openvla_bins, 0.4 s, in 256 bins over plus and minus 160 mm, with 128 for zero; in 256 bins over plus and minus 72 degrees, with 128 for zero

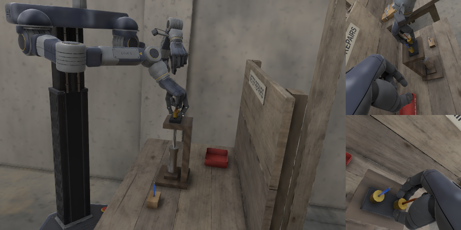R 11 -13 1145, -7 95 30, 95 16 -28, 23, tips 15 28 124, 24 66 126, 6 66 125, -9 40 64, -21 39 58. L 5 -207 1353, -7 95 30, -22 -31 93, 5, tips 15 -32 124, 16 -61 125, 6 -44 74, -10 -40 66, -21 -39 60. Base. Camera 642, 6 -95 -30

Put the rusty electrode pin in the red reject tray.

129 128 127 122 207 153 50 128 131 128 128 125 128 128 126 128 127 128 129 128 128 129 128 128 128 128 128 128 15 128 128 128 128 128 128 128 128 128 128 128 128 128 128 128 128 128 128
